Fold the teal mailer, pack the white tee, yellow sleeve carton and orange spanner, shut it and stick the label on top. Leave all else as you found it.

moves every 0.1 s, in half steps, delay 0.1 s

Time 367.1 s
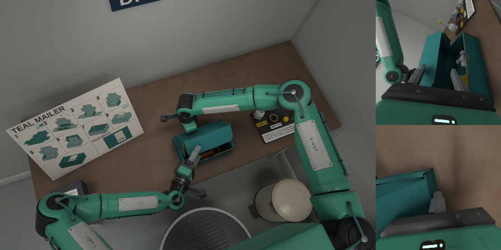C569 R520779348505599487463514592000e596678340 L530754319548517586511596475077e422705256

R503506497 L506514481460500486520e496470507
R503508497 L506520481470500489500
R503510497 L505524483485500495500
R504516495 L504530489501500502500
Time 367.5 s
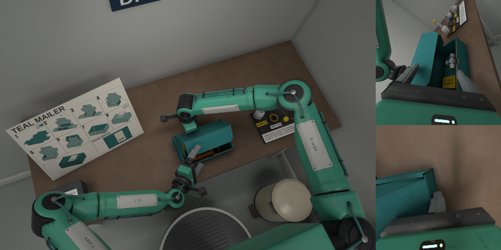C569 R520779348505599488463513592000e596678340 L532757315550531581519587455101e421701257

R502516494 L500530494516498509490
R502516494502500501500 L499526496520498510500
R501514496505500504500 L501520496519500508487e509528497
R501514496509500505500 L502516494511500504500
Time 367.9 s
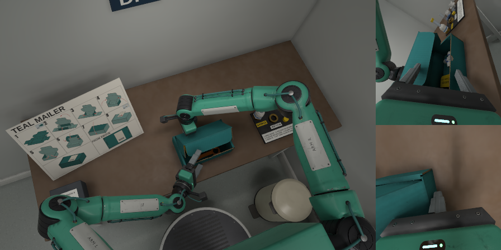C569 R520782348505599488463513592000e595680340 L532762314549525584515592464080e422708255

R502514499510500503500 L502516494506500502487
R502514499510500503500 L502514494
R501514498510500503500 L502514494501500502487
R501514498507500504500e496498499 L499514496498498501500
